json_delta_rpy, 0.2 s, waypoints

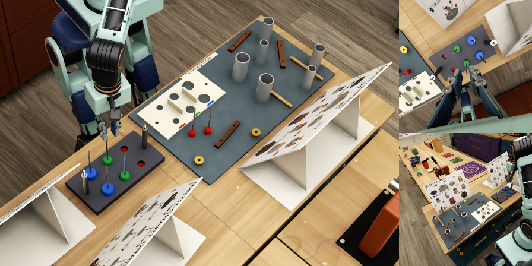R 471 -290 194, 1 -1 -100, -12 -99 1, 19. Base. Camera 1296 -801 1539, -41 42 -81, 62 78 9

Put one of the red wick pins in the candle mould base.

{"arm": {"position": {"x": 15.4, "y": 51.6, "z": 0.0}, "rotation": {"roll": 0.5, "pitch": 0.1, "yaw": 0.2}}, "base": {"forward": 0.2, "left": 0.4, "turn_left": 0.0}}
